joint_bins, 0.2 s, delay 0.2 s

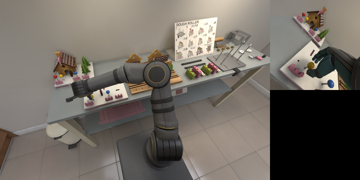R joints 17 44 77 106 -87 65 92, 454 275 934, 0 0 -100, 100 0 0, 32, tips 13 17 104, 18 62 105, 4 62 105. Torso joints 506. Base. Head -18 52. Camera 11 136 1471, 59 -19 -79, -31 -95 0

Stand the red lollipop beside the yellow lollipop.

128 128 128 128 129 128 127 101 128 128 128 128 128 128 128 128 128 128 128 128 128 128 128
